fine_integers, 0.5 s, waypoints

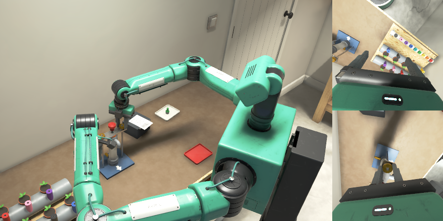R 672 -147 230, -1 -1 -100, -99 -11 1, 28. L 585 241 350, 0 0 -100, 0 100 0, 110. Base. Camera 14 989 1346, 28 -74 -61, -91 -41 7
67157,-14704,23011,23308,-20866,-7,2814,58471,24131,35043,2,-31391,7,11000,0,0,0

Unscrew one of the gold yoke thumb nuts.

67050,-14709,23020,30612,-6661,-107,47,58402,24098,35109,3,-31403,2,11000,7,-58,14
